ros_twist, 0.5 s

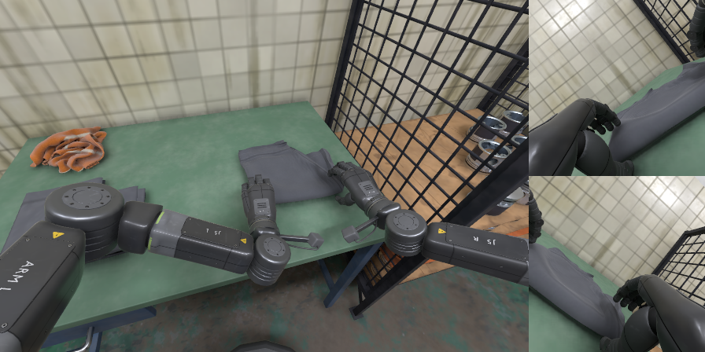R 494 -279 866, 64 10 -76, 75 12 65, 56, tips 15 12 124, 21 82 125, 4 83 125, -12 83 122, -28 85 109. L 487 -73 856, 64 -2 -77, -77 3 -64, 55, tips 15 -12 125, 21 -83 126, 4 -82 126, -12 -83 122, -28 -85 109. Base. Head -9 43. Camera 106 -15 1354, 68 -11 -73, -15 -99 1

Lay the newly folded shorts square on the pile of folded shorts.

right_twist: {linear: {x: 0.001, y: -0.001, z: -0.013}, angular: {x: 0.00, y: 0.00, z: 0.00}}
right_gripper: {position: 0.056}
right_thumb: {thumb_x: 0.000, thumb_y: 0.000, thumb_z: 0.000}
right_index: {index_x: 0.000, index_y: 0.000, index_z: 0.000}
right_middle: {middle_x: 0.000, middle_y: 0.000, middle_z: 0.000}
right_ring: {ring_x: 0.000, ring_y: 0.000, ring_z: 0.000}
right_little: {little_x: 0.000, little_y: 0.000, little_z: 0.000}
left_twist: {linear: {x: 0.000, y: 0.000, z: 0.000}, angular: {x: 0.00, y: 0.00, z: 0.00}}
left_gripper: {position: 0.059}
left_thumb: {thumb_x: -0.001, thumb_y: 0.003, thumb_z: 0.000}
left_index: {index_x: 0.000, index_y: 0.000, index_z: 0.000}
left_middle: {middle_x: 0.000, middle_y: 0.000, middle_z: 0.000}
left_ring: {ring_x: 0.000, ring_y: 0.000, ring_z: 0.000}
left_little: {little_x: 0.000, little_y: 0.000, little_z: 0.000}
cmd_vel: {linear: {x: 0.000, y: 0.000}, angular: {z: 0.000}}
head: {pan: 0.00, tilt: 0.00}
